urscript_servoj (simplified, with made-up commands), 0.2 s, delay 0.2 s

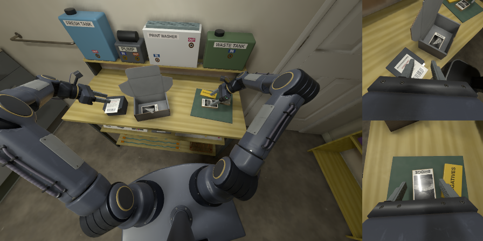R joints 36 43 11 75 15 60 72, 549 -336 62, 21 59 -78, 94 -33 0, 86. L joints 13 36 -14 71 35 70 78, 584 297 173, 27 -62 -74, -90 -43 3, 44. Torso joints 434. Base. Camera 41 -15 674, 53 -11 -84, -21 -98 0
right: servoj([0.6208, 0.7492, 0.1898, 1.3151, 0.2612, 1.0463, 1.2603])
right: rq_move(55)
left: servoj([0.2269, 0.6287, -0.2465, 1.2383, 0.6069, 1.2247, 1.3695])
left: rq_move(153)
set_torso([0.434])
set_base([0.000, 0.000, 0.0000])

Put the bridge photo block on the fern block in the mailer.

right: servoj([0.6206, 0.7855, 0.1875, 1.3163, 0.2632, 1.0118, 1.2450])
set_base([0.000, 0.000, 0.0001])
